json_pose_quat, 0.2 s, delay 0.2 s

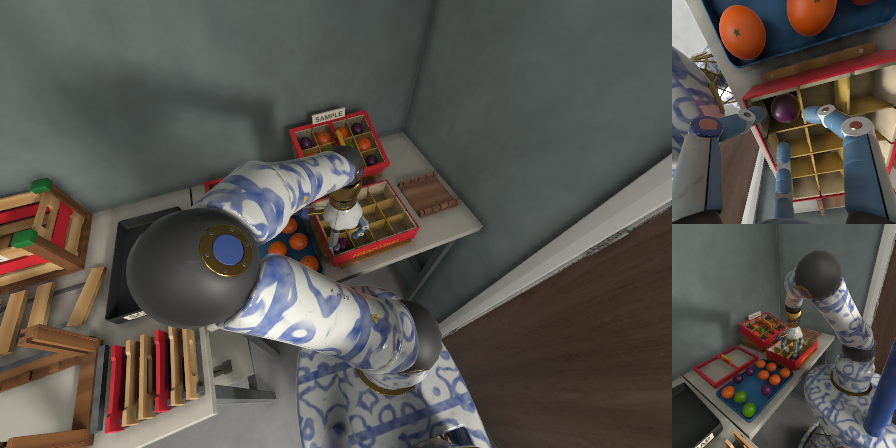R 350 17 83, 1 -1 -100, 77 -64 1, 51, tips 0 -34 146, 29 17 146, -29 16 146. Base. Head -16 56. Camera 8 132 672, 54 -15 -83, -27 -96 0
{"arm": {"position": [0.350, 0.017, 0.083], "rotation": [0.005, 0.904, 0.427, 0.002], "gripper": 0.051, "thumb": [0.000, -0.034, 0.146], "index": [0.029, 0.017, 0.146], "middle": [-0.029, 0.016, 0.146]}, "base": [0.000, 0.000, 0.000], "head": [-0.278, 0.978]}

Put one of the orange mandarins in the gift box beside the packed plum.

{"arm": {"position": [0.363, 0.032, 0.087], "rotation": [0.005, 0.901, 0.434, 0.001], "gripper": 0.060, "thumb": [0.000, -0.038, 0.146], "index": [0.033, 0.019, 0.146], "middle": [-0.033, 0.019, 0.146]}}
